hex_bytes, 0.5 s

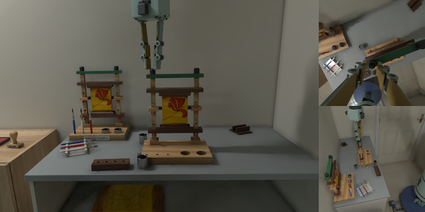R -28 41 905, 0 100 0, 85 0 -52, 32. Base. Camera 402, 0 23 97, 100 2 0

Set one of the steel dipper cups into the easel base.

8E74C17427E185FB89C4B800800800
